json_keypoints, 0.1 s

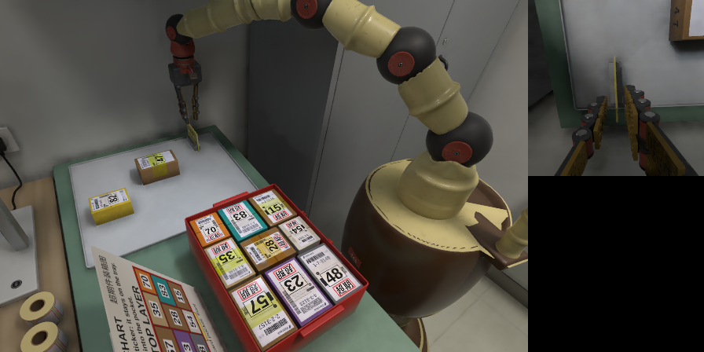R 558 -579 129, 0 -1 -100, 98 19 0, 23. Base. Camera 657 395 672, -28 -71 -65, -94 33 5
{"arm": {"points": [557.8, -578.5, 249.4, 536.8, -583.3, 129.4, 578.6, -575.1, 129.3]}, "base": [0.0, 0.0, 0.000]}

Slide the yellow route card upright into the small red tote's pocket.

{"arm": {"points": [557.5, -578.3, 220.2, 536.4, -582.8, 100.2, 578.2, -575.0, 100.1]}, "base": [0.1, -0.1, 0.000]}
